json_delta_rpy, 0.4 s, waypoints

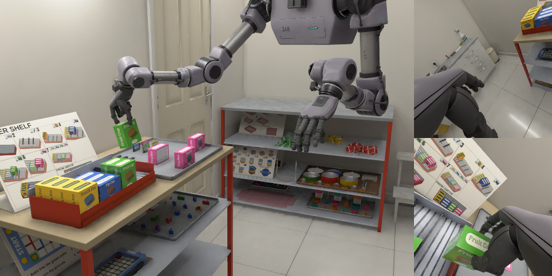R 578 -445 245, -21 15 -97, 23 -95 -19, 24, tips 15 20 124, 23 72 126, 5 45 63, -12 43 56, -28 40 51. L 379 280 268, 0 0 -100, -100 0 0, 96, tips 15 12 123, 26 -105 124, 5 -106 125, -16 -106 122, -40 -102 103. Base. Camera 1282 919 558, -62 -75 -25, -77 64 -1

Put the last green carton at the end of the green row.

{"right": {"position": {"x": 0.9, "y": -0.2, "z": 0.6}, "grip": 0.10, "thumb": {"thumb_x": 2.5, "thumb_y": 15.3, "thumb_z": -2.9}, "index": {"index_x": -1.0, "index_y": -15.4, "index_z": -4.0}, "middle": {"middle_x": 0.0, "middle_y": 0.1, "middle_z": 0.0}, "ring": {"ring_x": 0.2, "ring_y": 0.1, "ring_z": 0.0}, "little": {"little_x": 0.2, "little_y": 0.1, "little_z": 0.0}}, "left": {"position": {"x": 0.6, "y": -0.1, "z": 0.2}, "rotation": {"roll": 0.1, "pitch": 0.1, "yaw": 0.0}}, "base": {"forward": 92.3, "left": -19.4, "turn_left": 3.7}}
